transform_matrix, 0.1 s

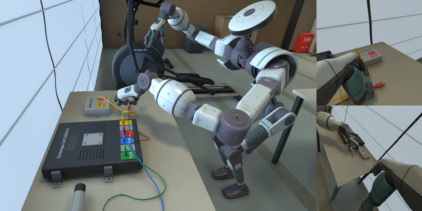R 603 -382 290, 0 0 -100, 87 50 0, 119, tips 21 -14 152, 30 130 154, 6 130 154. L 854 23 44, -7 -41 -91, -99 16 0, 9, tips 24 -37 133, 26 -79 135, 9 -54 93. Base. Camera 947 1106 635, -22 -85 -48, -97 22 5
right matrix: -0.498 0.867 0.003 0.603 0.867 0.498 0.001 -0.382 -0.001 0.003 -1.000 0.290; gripper: 0.119; thumb: 0.021 -0.014 0.152; index: 0.030 0.130 0.154; middle: 0.006 0.130 0.154
left matrix: -0.146 -0.987 -0.066 0.854 -0.897 0.161 -0.411 0.023 0.417 -0.001 -0.909 0.044; gripper: 0.009; thumb: 0.024 -0.037 0.133; index: 0.026 -0.079 0.135; middle: 0.009 -0.054 0.093
base: 0.000 0.000 0.000

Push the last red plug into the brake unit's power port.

right matrix: -0.498 0.867 0.002 0.603 0.867 0.498 0.000 -0.382 -0.001 0.001 -1.000 0.289; middle: 0.006 0.130 0.155
left matrix: -0.150 -0.984 -0.095 0.840 -0.824 0.178 -0.538 0.027 0.547 -0.003 -0.837 0.035; gripper: 0.010; middle: 0.009 -0.054 0.094
